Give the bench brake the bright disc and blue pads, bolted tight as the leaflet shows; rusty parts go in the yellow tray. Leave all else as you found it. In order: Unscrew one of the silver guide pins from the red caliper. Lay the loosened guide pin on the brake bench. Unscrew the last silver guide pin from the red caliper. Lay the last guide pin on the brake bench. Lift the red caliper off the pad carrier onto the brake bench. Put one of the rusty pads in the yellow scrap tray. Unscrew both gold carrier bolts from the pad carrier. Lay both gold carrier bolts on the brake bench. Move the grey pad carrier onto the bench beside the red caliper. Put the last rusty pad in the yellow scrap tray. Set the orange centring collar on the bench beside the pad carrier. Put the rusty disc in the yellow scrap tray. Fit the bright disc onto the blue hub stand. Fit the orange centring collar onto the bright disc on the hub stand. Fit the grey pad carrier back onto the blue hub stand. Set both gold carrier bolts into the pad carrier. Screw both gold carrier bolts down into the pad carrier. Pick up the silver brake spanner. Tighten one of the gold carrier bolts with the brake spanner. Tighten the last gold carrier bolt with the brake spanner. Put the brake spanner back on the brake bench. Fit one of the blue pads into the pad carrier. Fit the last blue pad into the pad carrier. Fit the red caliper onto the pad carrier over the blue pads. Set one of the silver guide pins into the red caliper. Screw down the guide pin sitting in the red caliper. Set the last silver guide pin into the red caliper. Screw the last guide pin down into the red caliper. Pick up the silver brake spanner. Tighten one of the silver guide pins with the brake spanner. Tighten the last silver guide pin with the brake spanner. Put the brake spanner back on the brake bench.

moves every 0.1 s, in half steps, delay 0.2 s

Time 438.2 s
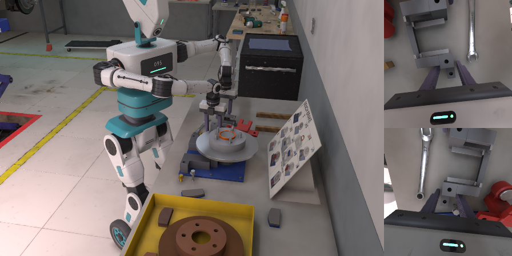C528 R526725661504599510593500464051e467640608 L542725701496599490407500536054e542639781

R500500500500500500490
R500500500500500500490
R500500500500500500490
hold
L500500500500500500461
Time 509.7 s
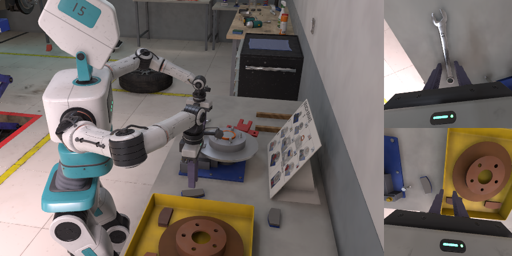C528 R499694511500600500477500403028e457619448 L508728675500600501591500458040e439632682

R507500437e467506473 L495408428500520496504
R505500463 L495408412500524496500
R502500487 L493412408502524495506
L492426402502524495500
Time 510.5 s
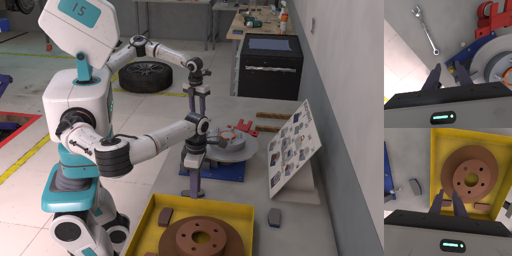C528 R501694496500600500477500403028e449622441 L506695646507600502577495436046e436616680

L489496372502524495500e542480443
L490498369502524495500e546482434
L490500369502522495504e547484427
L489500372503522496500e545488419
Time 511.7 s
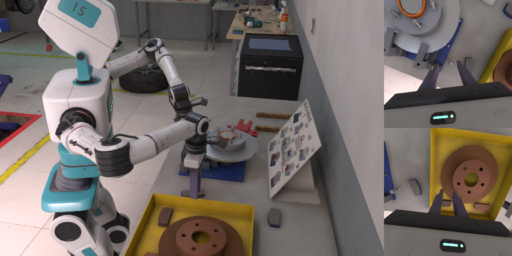C528 R501694496500600500477500403028e450622441 L500697564520598504533497406057e461609629

L495578421503520494500
L497548454502512495500e507552462
L500516484e513558507
Le514562526
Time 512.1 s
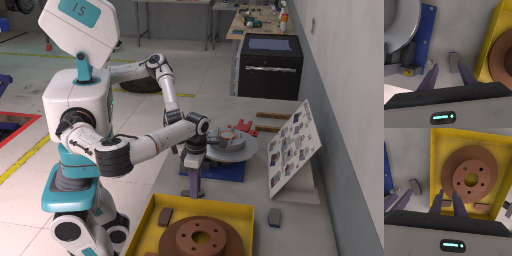C528 R501694496500600500477500403028e450622441 L498711545523597504519499402061e464620608

L502500504500500500500e511564524
Le507564517
Re500500500 Le502566512
L501510493500502500500e499554498
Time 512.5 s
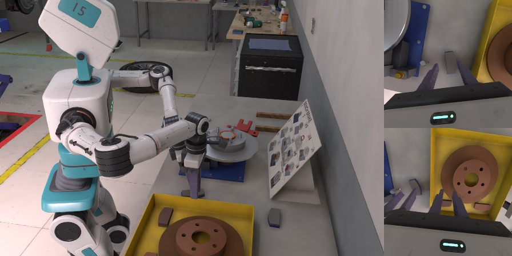C528 R501694496500600500477500403028e449622441 L498715541525597503516499401061e466633611

L499522482501504497500e496534484
L497520479501506497500e497512481
Le498502488
hold
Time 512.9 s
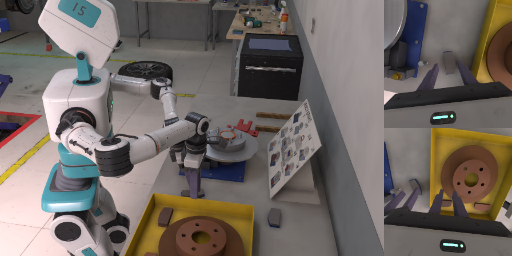C528 R501694496500600500477500403028e449622441 L498717540525597503514500401061e466644611

L500500500500500500500
hold
hold
hold
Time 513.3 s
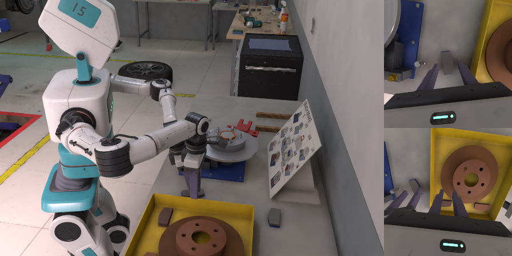C528 R501694496500600500477500403028e449622441 L498718538526597503513500401061e466645609

L503512501
L506526503
L508538502
L511542503
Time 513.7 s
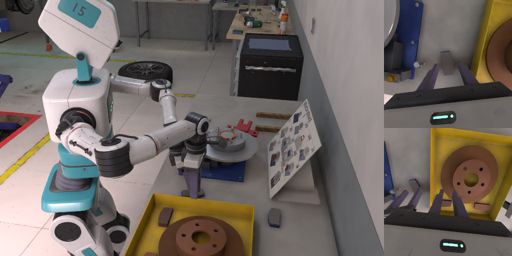C528 R501694496500600500477500403028e449622441 L499720538526597503513500401061e466645609

L507526501
hold
hold
L500500500500498500460
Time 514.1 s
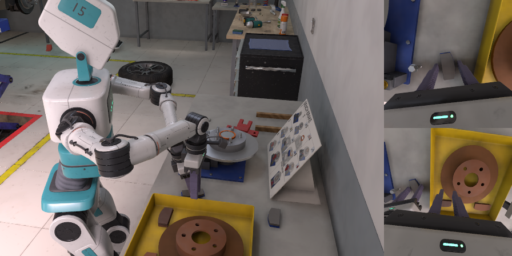C528 R501694496500600500477500403028e449622441 L500727539526597503513500401061e465649609

L500500500500498500460
L498500501500500500460
hold
L500500500500500500460
L502500499500500500490
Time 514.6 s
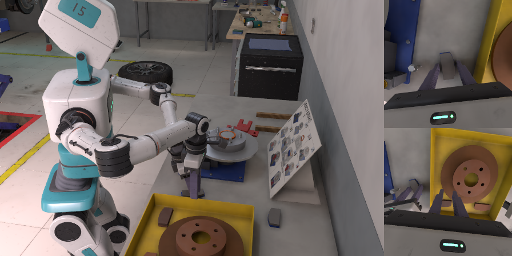C528 R501694496500600500477500403028e449622441 L500727539526597503513500401044e465649609

L502500499500500500490
L500500500500500500490
hold
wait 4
R526500502500500496506 L500480500
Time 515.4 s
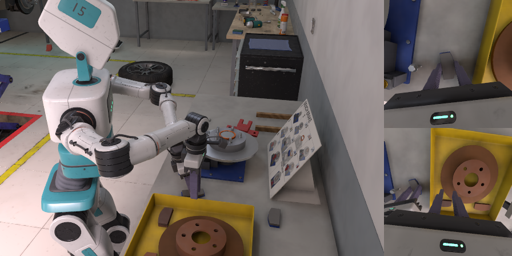C528 R501694496500600500477500403028e449622441 L500726539526597504513500401041e465649609

R556500506497500490520 L500462500
R589500513496498484500 L502468499
R614502517496498480534 L502486499
R625508516496498477500e550494550 L500496500
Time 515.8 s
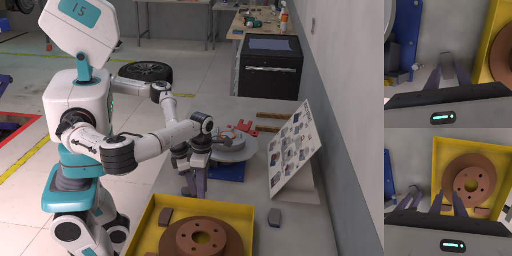C528 R509694497504600499477500403032e452621443 L500722539526597504513500401041e465647609

R623516517496498477514e549498553
R618530515496498475500
R615544515496498475515
R610558513496498475500
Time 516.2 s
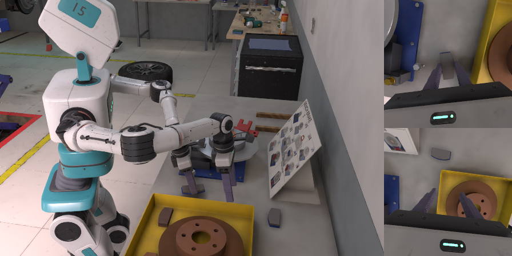C528 R535696501520598496479501402076e463620454 L500721539526597504513500401041e466646609

R608566514496498475512
R601566513494498476500
R591562512495498478504
R568546508497498481500
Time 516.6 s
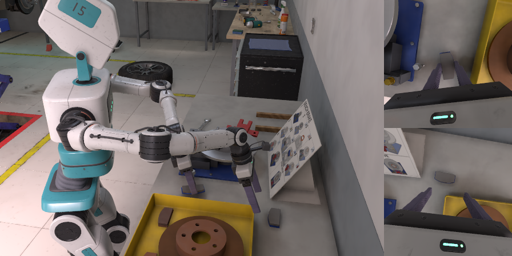C528 R559709504536593493480500402103e473628466 L500721539526597504513500401041e466646609

R543528504498498488500
R519512501
hold
R500500500
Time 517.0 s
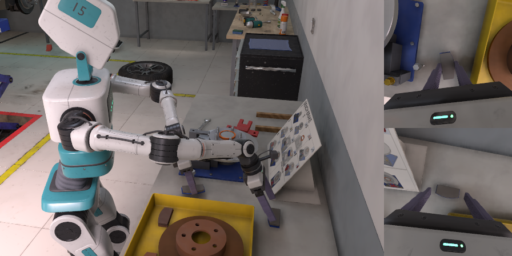C528 R572718505545589491481500402107e478636476 L500721539526597504513500401041e466646609

hold
R502502499
R506512499499506498500
R510524497501510497500
R514532497502508499500
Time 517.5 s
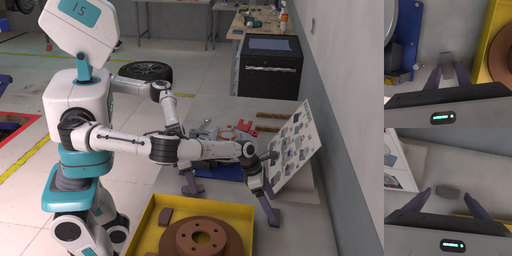C528 R572718505546589491482500402107e478636476 L500721539526597504513500401041e466646609

R517536493500504500500
R512524498
hold
hold
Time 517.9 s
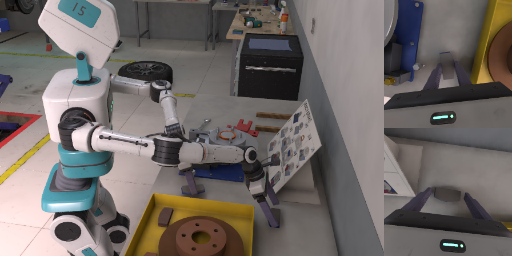C528 R575725504546588489476500403107e480641481 L500721539526597504513500401041e466646609

R499498498500500500460
R499500498500500500460
R500500500500500500460
hold
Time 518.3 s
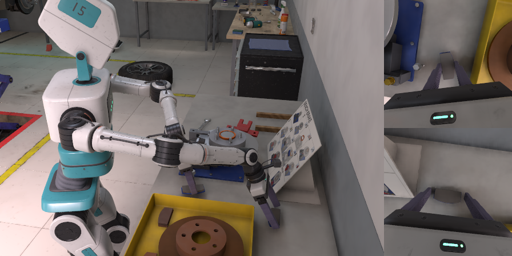C528 R575726504546588489476500403107e480642482 L500721539526597504513500401041e466646609

hold
R500500500500500500460
R500500500500500500490
R500500500500500500490
